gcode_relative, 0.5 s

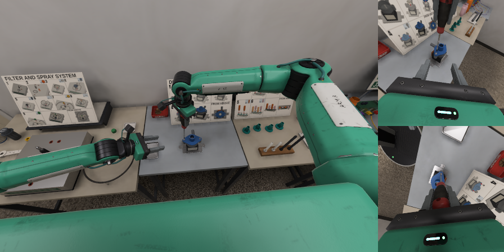R 541 -21 1115, 1 0 -100, 84 54 1, 33. L 461 103 1070, 38 -78 -50, -89 -45 2, 55. Base. Head -5 53. Camera 130 -5 1621, 60 -6 -80, -9 -100 0

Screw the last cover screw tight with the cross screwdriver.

T1 G91 G1 X1.5 Y2.7 Z-2.1 A-0.4 B-0.1 C54.3 S0.0
T2 G91 G1 X0.0 Y-0.4 Z0.0
